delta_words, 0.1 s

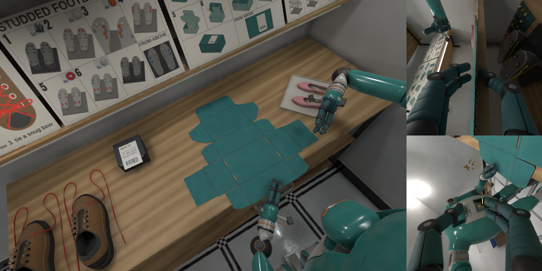R 350 669 444, -54 19 -82, 36 93 -3, 38, tips 0 -28 146, 12 27 147, -12 27 147. L 203 832 290, 38 0 93, 0 100 0, 12, tips 0 15 146, 12 -15 147, -12 -13 147. Base. Camera 1636, -8 84 54, 100 10 0

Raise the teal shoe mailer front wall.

R right 0 close 1t500500500i500500500m500500500 L up 2 tipnear 2 tipright 1 close 9t500495500i500506500m500506500 B500500500
